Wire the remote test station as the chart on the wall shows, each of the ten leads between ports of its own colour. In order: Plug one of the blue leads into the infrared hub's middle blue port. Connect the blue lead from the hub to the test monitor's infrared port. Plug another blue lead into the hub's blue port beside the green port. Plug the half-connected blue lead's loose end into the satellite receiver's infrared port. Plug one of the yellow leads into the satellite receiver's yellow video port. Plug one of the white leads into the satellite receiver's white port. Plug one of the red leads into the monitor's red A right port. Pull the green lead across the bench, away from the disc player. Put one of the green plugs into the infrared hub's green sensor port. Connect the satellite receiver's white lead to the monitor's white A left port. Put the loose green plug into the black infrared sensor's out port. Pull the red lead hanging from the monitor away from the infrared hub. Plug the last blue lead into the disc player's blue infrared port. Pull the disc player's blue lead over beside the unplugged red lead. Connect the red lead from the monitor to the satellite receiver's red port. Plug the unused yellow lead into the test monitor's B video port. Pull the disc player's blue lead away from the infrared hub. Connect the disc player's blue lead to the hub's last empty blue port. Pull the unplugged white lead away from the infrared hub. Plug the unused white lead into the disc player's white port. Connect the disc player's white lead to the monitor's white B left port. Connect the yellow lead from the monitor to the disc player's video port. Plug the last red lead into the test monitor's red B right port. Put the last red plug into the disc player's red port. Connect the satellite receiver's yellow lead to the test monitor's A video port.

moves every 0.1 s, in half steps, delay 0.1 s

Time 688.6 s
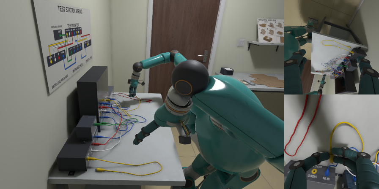C523 R479638567479598505518510402004t500488630i512507631m488510631e563564587 L517582357489591541403500475126t500575645i512426647m488426647e586567316

R417534561508526500500
R425532542506518502500i500490494
R435530522504512501500
R449520510
R462510501
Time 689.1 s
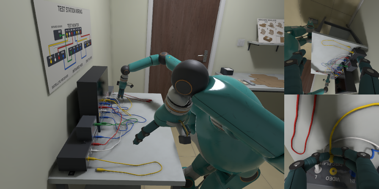C523 R460647579481597514499514401003t500488630i512507631m488510631e543567579 L517582357489591541403500475126t500575645i512426647m488426647e585567316

R480504498i500491495m500489494
Rt500510494i500493496m500490495
hold
hold
R492498498499500502500t500512493i500491495m500489494
R484496497t500512492
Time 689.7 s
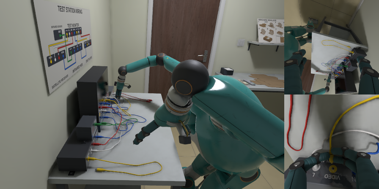C523 R456648579481597514499514401004t500487630i512507631m488510632e538568577 L517582357489591541403500475126t500575645i512426647m488426647e585567316

R482498497
R482500497
R485498500501500502500
R489498501
R492500500
